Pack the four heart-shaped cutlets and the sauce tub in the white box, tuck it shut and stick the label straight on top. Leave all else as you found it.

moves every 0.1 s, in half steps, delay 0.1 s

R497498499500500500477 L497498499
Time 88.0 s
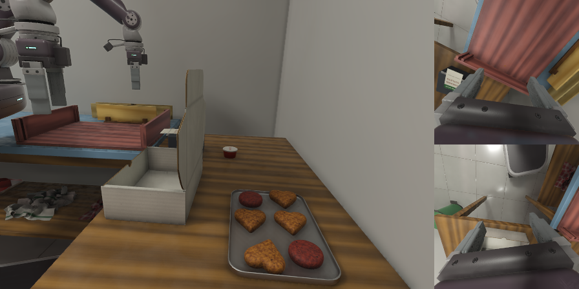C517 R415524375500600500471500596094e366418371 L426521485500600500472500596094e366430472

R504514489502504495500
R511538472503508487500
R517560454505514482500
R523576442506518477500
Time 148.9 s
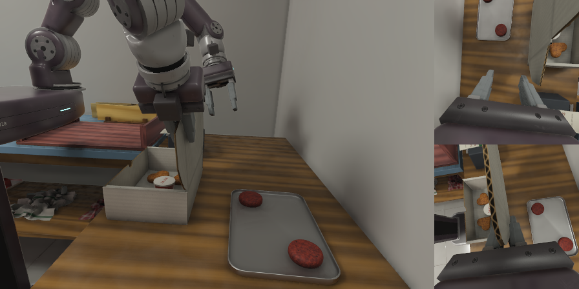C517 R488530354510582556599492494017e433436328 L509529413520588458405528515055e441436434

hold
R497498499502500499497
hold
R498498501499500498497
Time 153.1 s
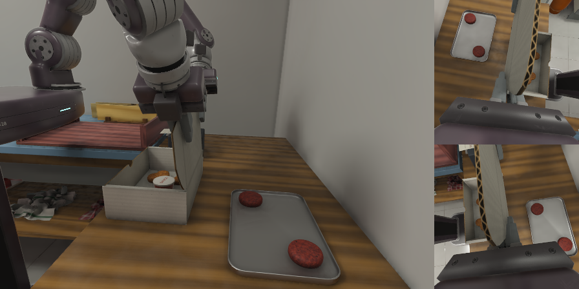C517 R489530354511582557599491494016e433436328 L492531395503582442401509507009e440436429

hold
L497498499500498500490
hold
R497498499
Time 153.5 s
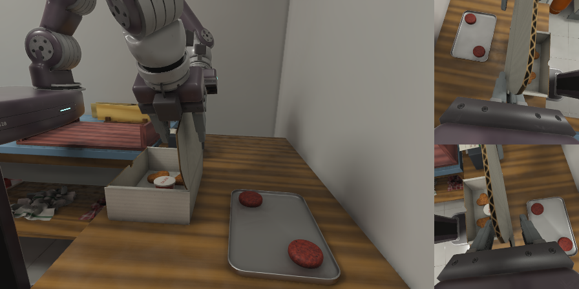C517 R488530354511582557599491494056e433436328 L492531395503582442401509507008e440435429

R496500478496500497500
R496500473
R498498487
hold
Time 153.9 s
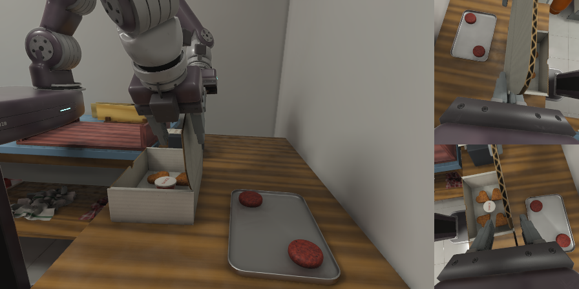C517 R488530351512582555599490494056e432436327 L492531395503582442401509506007e440435429

hold
R497498475498502496500
R495498445495502494500
R496498419489502492500
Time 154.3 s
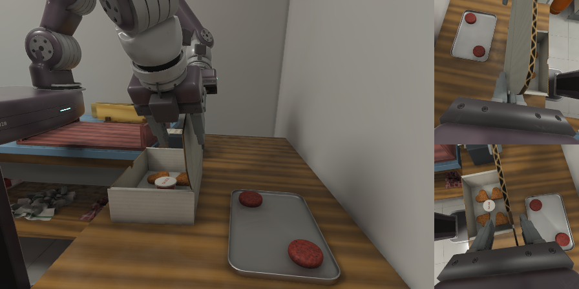C517 R488530349513583555599489493056e431435326 L492531395503582442401509506007e440435429

R501496408484502490500
R518490411480500486500
R538486423479498484500
R565486459481494480500
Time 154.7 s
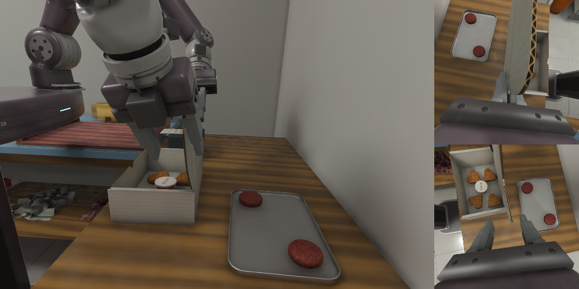C517 R489529331520586546598480494056e429434320 L492531395503582442401509506007e440435429

R578486495488490479500
R551490531491492487500
R508496552496494496500
R464502549500494504500
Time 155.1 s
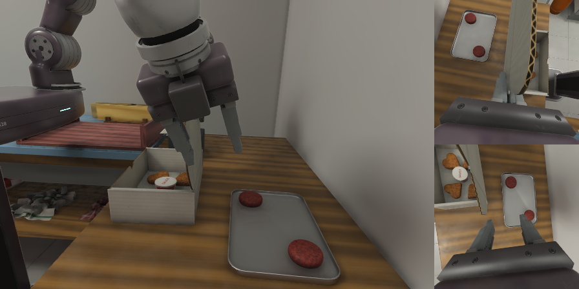C517 R503527327528588539595469502056e432436321 L492531395503582442401508506007e440435429

R440504532504492507500 L498498501
R437504531507490505500
R450504538508490503500
R467504550511494504500
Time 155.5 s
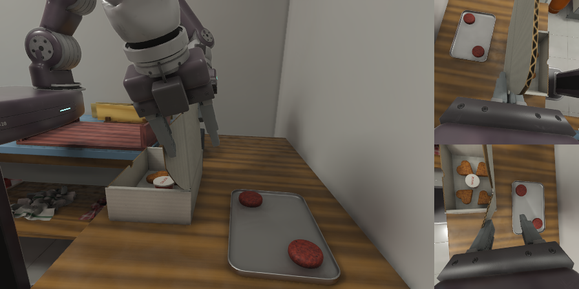C517 R493528336523588542596471507056e428433324 L492531395502582442401508508007e440436429

R478504555513498509500
R489504550516502510500
R497504539517506512500
R497502530515510513500
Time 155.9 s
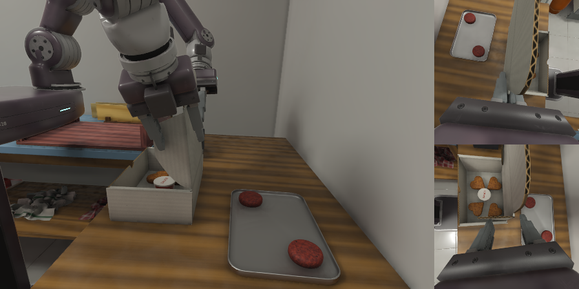C517 R488529346518585550597475506056e428433327 L492531395503582442401508507007e440436429

R497502526513514513490
R496502524510514515500
R499500521506512517500
R499498512502506513500
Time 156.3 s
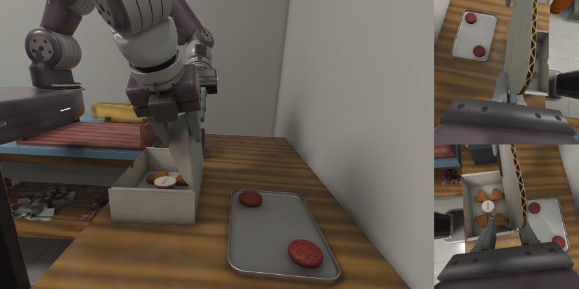C517 R488530352514582556599486496046e431435327 L492531395503582442401509506007e440435429

R498498505
hold
R498498501502502499466
hold
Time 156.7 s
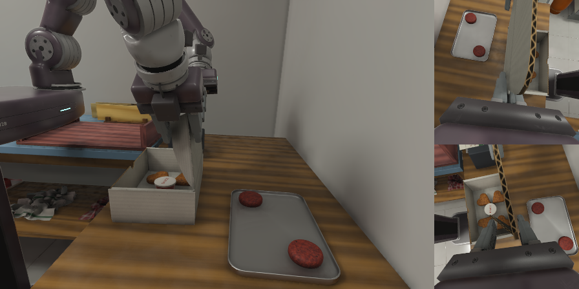C517 R488530354511582556599491493046e432436328 L492531395503582442401509506007e440435429

hold
R496500502
hold
hold
R496500502500500500497
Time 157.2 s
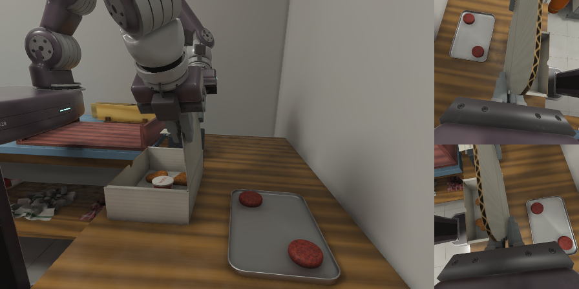C517 R488530354512582557599491492012e432436328 L492531395502582442401508508007e440436429

hold
hold
hold
R493500504500500496497 L499498498499496494508
R487502504499500489500 L493498499498496487500
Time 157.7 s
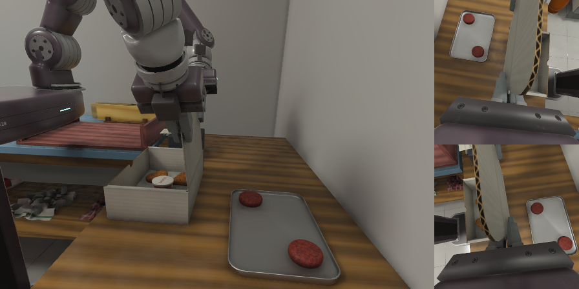C517 R488530354511582557599491493010e432436328 L492531395502582442401508508007e440436429

R480504505499502480500 L484500499498496479500
R475506503499502471500 L475502499497498470500
R470508503500502469500 L470506499497498468500
R470510503499502467500 L472508498497498466500
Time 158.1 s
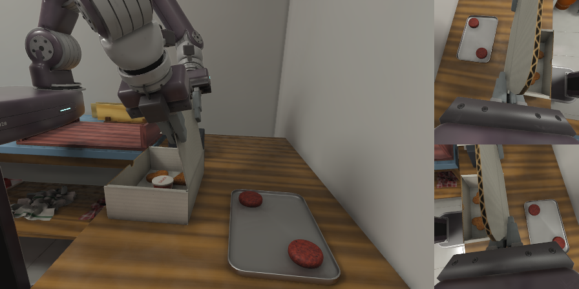C517 R485530354523580556597476494009e427433328 L489532395514580441403523507009e435433430

R473512504499502467500 L472510498497498466500
R473514504500502469500 L473512500498498465500
R475514503500502469500 L474514497498500465500
R475516503502502468500 L474516497497500468500
